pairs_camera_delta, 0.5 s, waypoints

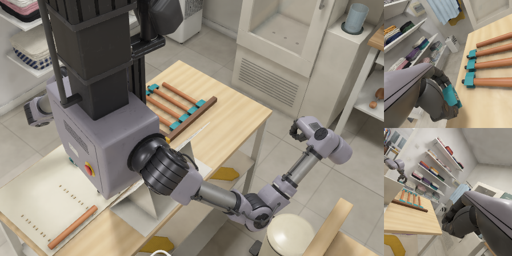R 362 20 1504, -22 24 94, -28 -94 18, 0, tips 14 40 124, 21 50 125, 5 50 124, -12 41 60, -27 39 55. L -333 -140 1963, -6 64 77, 1 77 -64, 46, tips 15 -16 124, 23 -77 125, 5 -77 125, -12 -42 58, -28 -39 52. Base. Camera 2231, 5 -68 -73

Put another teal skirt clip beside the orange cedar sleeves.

R: position x=+0 y=+1 z=+0 rotation rx=-0.1 ry=-0.1 rz=+0.0 grip=+1 thumb thumb_x=+2 thumb_y=+4 thumb_z=-1 index index_x=+0 index_y=-2 index_z=-1 middle middle_x=+0 middle_y=-1 middle_z=+0 ring ring_x=+0 ring_y=+0 ring_z=+0 little little_x=+0 little_y=+0 little_z=+0 | L: position x=+0 y=+2 z=-1 rotation rx=-0.1 ry=+0.1 rz=-0.1 grip=-14 thumb thumb_x=+0 thumb_y=-7 thumb_z=+0 index index_x=+0 index_y=+3 index_z=+0 middle middle_x=+0 middle_y=+3 middle_z=-1 ring ring_x=+0 ring_y=+1 ring_z=+1 little little_x=+0 little_y=+1 little_z=+1 | base forward=+73 left=+24 turn_left=-9.2
